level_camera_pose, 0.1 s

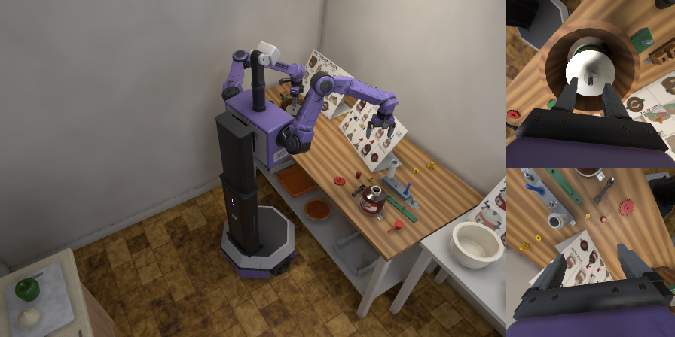R 576 1241 1376, 0 100 0, -100 0 0, 94. L 198 1324 1793, 0 100 0, 34 -1 94, 47. Base. Camera 2335, -3 73 69, 100 4 0
R644810594500600500400500500094 L549831698500600500534499594047 B500500500

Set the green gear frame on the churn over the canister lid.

B500500497
